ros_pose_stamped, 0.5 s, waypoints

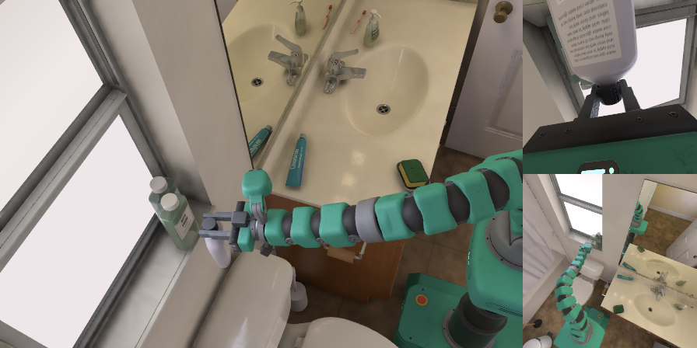R 761 351 771, 96 24 -12, -24 97 -2, 35. Camera 312 770 1759, 32 -49 -81, -91 -39 -12
pose: {position: {x: 0.7615, y: 0.3510, z: 0.7711}, orientation: {x: -0.096, y: 0.741, z: 0.075, w: 0.660}}
gripper: {position: 0.0347}

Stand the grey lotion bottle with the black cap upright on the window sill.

pose: {position: {x: 0.8144, y: 0.4746, z: 0.7973}, orientation: {x: -0.194, y: 0.718, z: 0.166, w: 0.647}}
gripper: {position: 0.0299}
